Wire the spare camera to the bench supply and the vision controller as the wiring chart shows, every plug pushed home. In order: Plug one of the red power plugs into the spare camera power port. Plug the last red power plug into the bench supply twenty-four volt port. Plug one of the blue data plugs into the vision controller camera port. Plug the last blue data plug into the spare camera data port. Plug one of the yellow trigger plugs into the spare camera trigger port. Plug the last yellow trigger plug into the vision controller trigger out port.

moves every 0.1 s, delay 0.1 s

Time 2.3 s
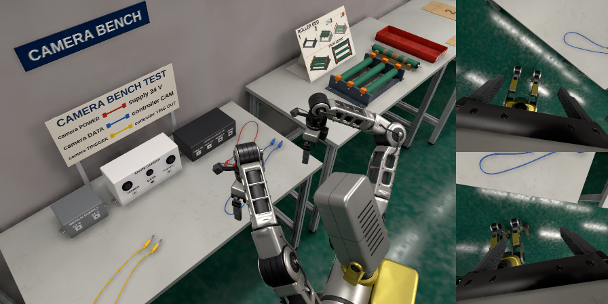C547 R568745477500600500547500589110e632723474 L507731411500600500546500589110e524711350

hold
R500498500 L500498500
R500494500e500494500 L500494500e500494500
R500488500e500487500 L500488500e500486499
R500482500e500481500 L500481500e500481499
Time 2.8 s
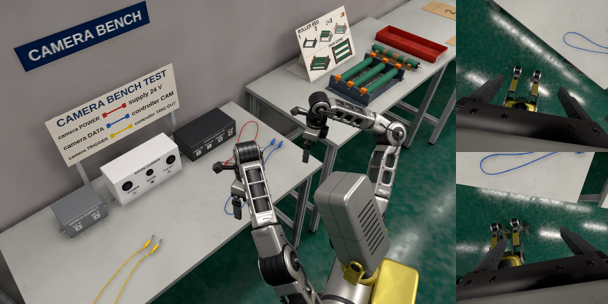C547 R567743478500600500546500589110e632722474 L507730411500600500546500589110e524710350

R500477500e499478499 L500476500e501480502
R500473500e498476498 L500474500e505478505
R500476500e499478499 L500477500e504478503
R500479500e500479500 L500479500e502479501
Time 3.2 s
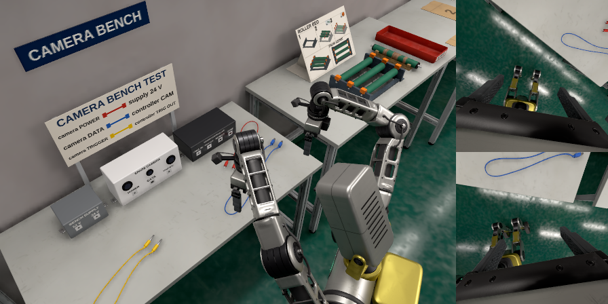C547 R567733478500600500546500589110e631713473 L506719411500600500546500589110e525701351

R500480500e500480500 L500480500e501479500
R500481500e500480501 L500480500e499480499
R500480500e500480501 L500480500e499480499
R500479500e500479500 L500480500e500479500
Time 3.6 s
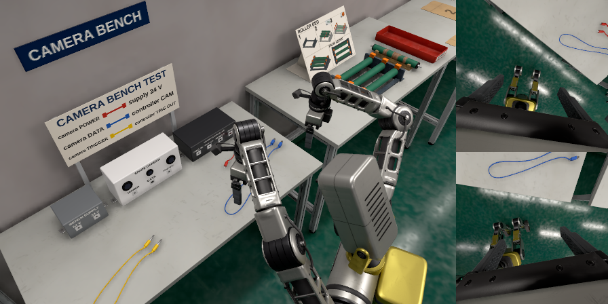C547 R568724477500600500546500589110e631704473 L507711411500600500546500589110e525692351

R500479500e500479500 L500479500e501479501
R500480500e500479500 L500479500e500479500
R500479500e500479500 L500479500e500479500
R500480500e501480500 L500481500e498480499
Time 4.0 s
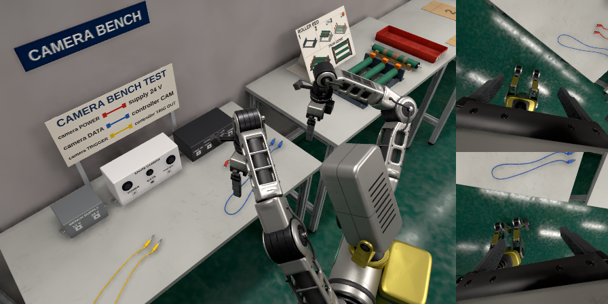C547 R567714478500600500547500589110e631693473 L507700411500600500546500589110e525681351

R500480500e500480500 L500480500e500480500
R500480500e500480500 L500480500e500480501
R500481500e500480501 L500481500e498480500
R500485500e502482502 L500485500e494481496
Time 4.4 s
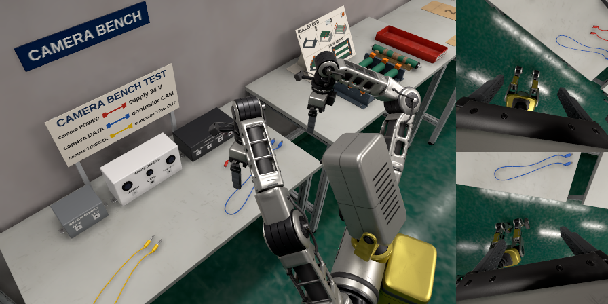C547 R567707477500600500546500589110e631686473 L507693411500600500546500589110e525675351

R500491500e502488502 L499491500e495485495
Le498494498
L500499500
hold
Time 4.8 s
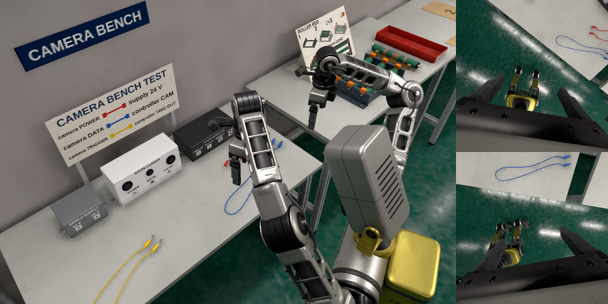C547 R568704477500600500547500589110e632681474 L506690411500600500546500589110e523669350

hold
hold
B501500502
B504500508
B508500519
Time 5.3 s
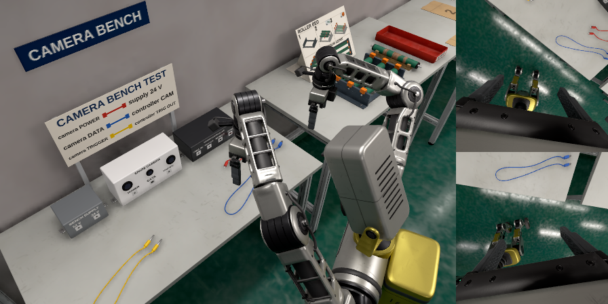C547 R567703477500600500546500589110e631681474 L506690411500600500546500589110e524669350

B513500531
R498500500 B518501541
B523501551
R498500499 L499500499 B526501560
